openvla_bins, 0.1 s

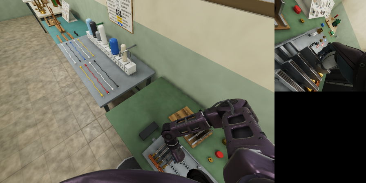R 207 364 598, -12 72 68, 72 54 -44, 4, tips 14 33 103, 19 51 104, 3 50 103, -9 34 55, -18 32 50. Base. Camera 795, 0 -59 -81

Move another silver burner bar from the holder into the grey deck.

128 129 130 128 128 128 0 128 128 128 128 128 128 128 128 128 128 128 128 128 128 128 128 128 128
